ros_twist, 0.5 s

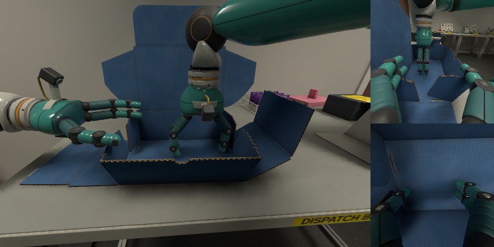R 483 -34 869, 0 1 -100, -6 100 1, 90, tips 0 -54 146, 12 53 146, -12 53 147. L 446 113 955, 3 -99 -10, -100 -3 0, 112, tips 0 67 146, 12 -65 147, -12 -60 148. Base. Head 0 25. Camera 198 0 1065, 91 0 -42, 0 -100 0

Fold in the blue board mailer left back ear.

right_twist: {linear: {x: 0.000, y: 0.000, z: 0.000}, angular: {x: 0.00, y: 0.00, z: 0.00}}
right_gripper: {position: 0.087}
right_thumb: {thumb_x: 0.000, thumb_y: -0.002, thumb_z: 0.000}
right_index: {index_x: 0.000, index_y: 0.000, index_z: 0.000}
right_middle: {middle_x: 0.000, middle_y: 0.000, middle_z: 0.000}
left_twist: {linear: {x: -0.009, y: 0.002, z: -0.003}, angular: {x: 0.00, y: 0.03, z: 0.02}}
left_gripper: {position: 0.125}
left_thumb: {thumb_x: 0.000, thumb_y: 0.011, thumb_z: 0.000}
left_index: {index_x: 0.000, index_y: -0.012, index_z: 0.000}
left_middle: {middle_x: 0.000, middle_y: -0.022, middle_z: -0.005}
cmd_vel: {linear: {x: 0.000, y: 0.000}, angular: {z: 0.000}}
head: {pan: 0.00, tilt: 0.00}
